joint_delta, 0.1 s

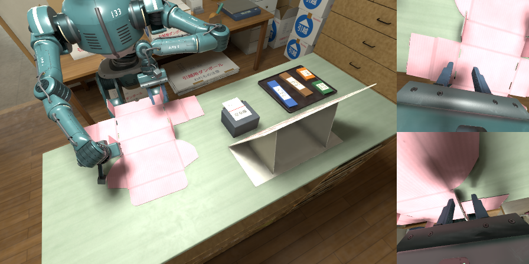R joints 76 2 -77 27 87 -113 -155, 517 -116 42, -55 0 -83, 1 -100 -1, 40. L joints 77 42 -84 136 62 -96 93, 361 121 104, 34 0 -94, 2 -100 0, 45. Torso joints 353. Base. Camera 1021 106 695, -58 16 -80, 33 94 -6

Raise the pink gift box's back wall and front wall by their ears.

R500483499479497502496491 L500500500500501500499500 B500500500
